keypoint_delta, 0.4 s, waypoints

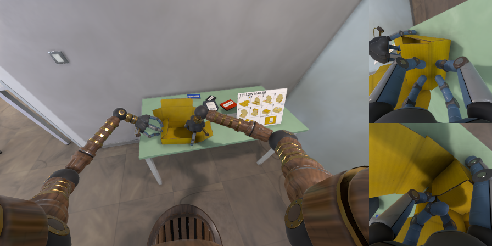R 67 772 601, -11 95 28, -99 -14 9, 0, tips 0 4 170, 117 -2 175, -3 20 175, 26 0 113. L -187 726 568, 78 63 5, -40 55 -73, 43, tips 0 32 179, 30 0 178, -1 -31 178, -32 0 179. Base. Camera 816, 0 75 66, 100 0 0

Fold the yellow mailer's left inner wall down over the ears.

R499502500501500501501500501t500512489i488508506m503482489r500500500 L534482502438540492461555500t500500500i503500502m502498501r500500500 B500500500
